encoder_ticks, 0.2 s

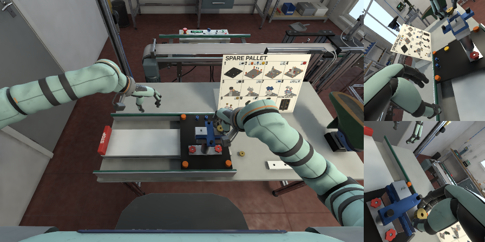R joints 22 35 -32 135 64 -116 74, 365 -129 252, 0 -2 -100, 93 36 0, 20, tips 14 23 104, 20 54 105, 5 56 105. L joints 56 56 -62 105 92 -58 12, 461 121 250, 0 0 -100, -50 87 0, 46, tips 13 -10 105, 20 -68 106, 5 -69 105. Torso joints 378. Base. Head 0 54. Camera 75 1 718, 57 0 -82, 0 -100 0
2297,2442,1689,3587,2773,727,2886,20,14,23,104,20,54,105,5,56,105,2691,2688,1348,3243,3094,1392,2190,46,13,-10,105,20,-68,106,5,-69,105,378,0,0,2048,2049,2666

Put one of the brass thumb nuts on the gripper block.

2308,2517,1739,3531,2934,934,2492,25,12,19,104,20,59,105,5,60,105,2692,2689,1348,3244,3096,1391,2190,46,13,-10,105,20,-69,106,5,-69,105,377,0,0,2048,2049,2666
